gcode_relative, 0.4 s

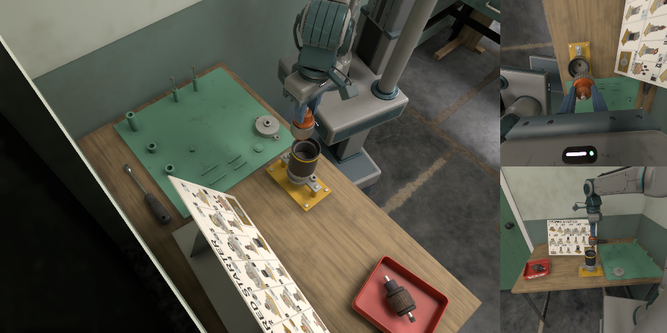R 363 309 293, 0 0 -100, 97 22 0, 28. Camera 701 711 910, -24 -46 -86, -90 44 1

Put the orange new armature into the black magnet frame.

G91 G1 X-15.9 Y8.7 Z-18.0 A0.0 B0.0 C0.0 S1.4
